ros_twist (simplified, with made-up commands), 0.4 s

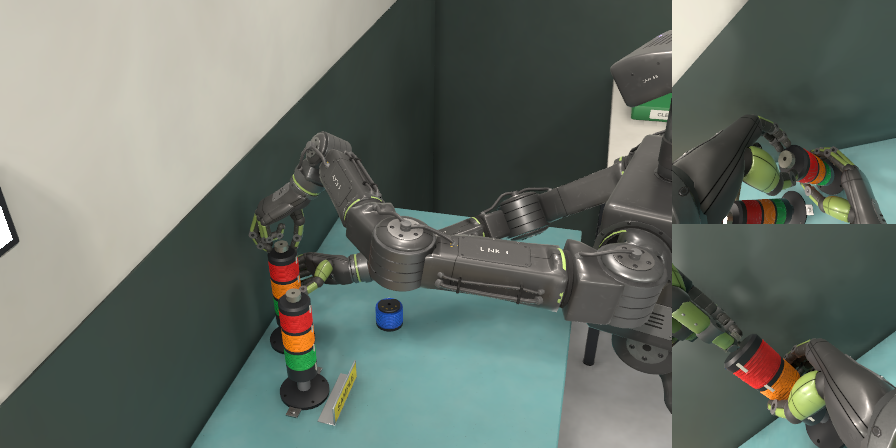R 664 218 937, 34 92 -20, 94 -34 0, 50, tips 15 14 124, 20 78 125, 3 80 125, -12 79 121, -28 88 110. L 665 217 1044, 1 0 -100, -86 -52 -1, 35, tips 15 -22 124, 24 -72 125, 6 -71 125, -10 -40 66, -21 -39 59. Base. Camera -76 1110 1798, 48 -70 -53, -85 -53 -6

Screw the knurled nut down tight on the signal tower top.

right_twist: {linear: {x: 0.000, y: 0.000, z: 0.000}, angular: {x: 0.00, y: 0.00, z: 0.00}}
right_gripper: {position: 0.035}
right_thumb: {thumb_x: 0.000, thumb_y: 0.000, thumb_z: 0.000}
right_index: {index_x: 0.000, index_y: 0.000, index_z: 0.000}
right_middle: {middle_x: 0.000, middle_y: 0.000, middle_z: 0.000}
right_ring: {ring_x: 0.000, ring_y: 0.000, ring_z: 0.000}
right_little: {little_x: 0.000, little_y: 0.000, little_z: 0.000}
left_twist: {linear: {x: 0.003, y: -0.001, z: 0.000}, angular: {x: 0.00, y: 0.00, z: 1.48}}
left_gripper: {position: 0.035}
left_thumb: {thumb_x: 0.000, thumb_y: 0.000, thumb_z: 0.000}
left_index: {index_x: 0.000, index_y: 0.000, index_z: 0.000}
left_middle: {middle_x: 0.000, middle_y: 0.000, middle_z: 0.000}
left_ring: {ring_x: 0.000, ring_y: 0.000, ring_z: 0.000}
left_little: {little_x: 0.000, little_y: 0.000, little_z: 0.000}
cmd_vel: {linear: {x: 0.000, y: 0.000}, angular: {z: 0.000}}
